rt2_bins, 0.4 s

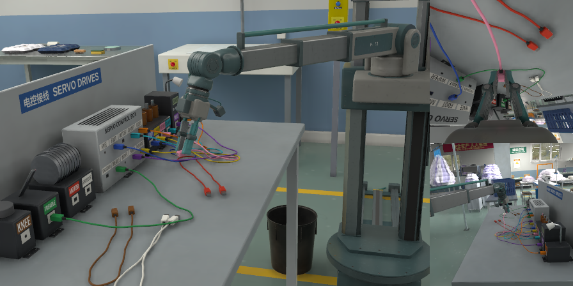R 852 -535 110, 32 -19 -93, 52 86 0, 14. Base. Camera 2114 -59 537, -91 -28 -30, -28 96 -4

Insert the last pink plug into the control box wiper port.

0 117 99 134 128 128 69 255 128 128 128
